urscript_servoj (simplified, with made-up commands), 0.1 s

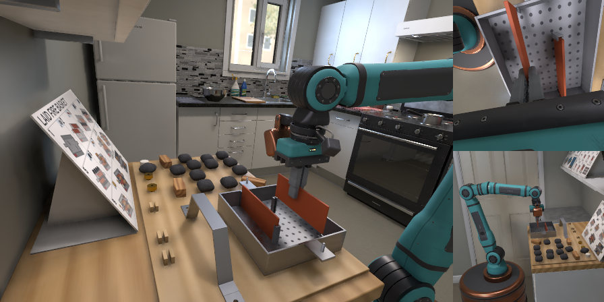R joints 1 -20 117 0 83 76, 450 -8 111, 0 0 -100, 98 22 0, 4. Camera 716 420 355, -22 -92 -32, -98 20 7
servoj([0.0196, -0.3514, 2.0383, 0.0001, 1.4539, 1.3329])
rq_move(246)

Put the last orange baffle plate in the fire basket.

servoj([0.0229, -0.3490, 2.0412, 0.0012, 1.4489, 1.3296])
rq_move(255)
